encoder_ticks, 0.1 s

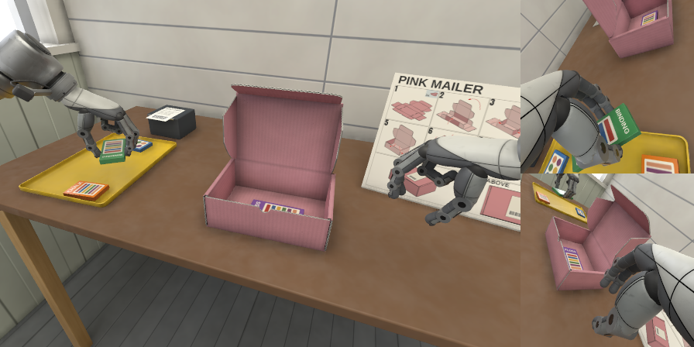R joints 45 88 -69 118 119 -18 -47, 538 -332 152, 14 22 -97, 52 81 26, 44, tips 14 21 134, 26 81 135, 7 81 136, -11 43 71. L joints 76 78 -122 111 -2 -4 82, 541 300 100, 0 0 -100, -69 73 0, 46, tips 13 -18 134, 26 -81 135, 7 -81 135, -11 -47 60. Torso joints 799. Base. Camera 122 -234 411, 79 31 -52, 38 -92 3
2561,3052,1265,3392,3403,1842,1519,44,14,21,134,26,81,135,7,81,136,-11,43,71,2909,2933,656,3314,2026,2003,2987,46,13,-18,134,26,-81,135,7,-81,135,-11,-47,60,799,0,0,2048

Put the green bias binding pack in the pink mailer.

2561,3052,1264,3393,3402,1843,1519,44,14,21,134,27,81,136,7,82,135,-11,43,71,2902,2899,676,3421,2048,1800,3060,31,14,-37,130,24,-71,133,7,-72,133,-11,-46,60,799,0,0,2048
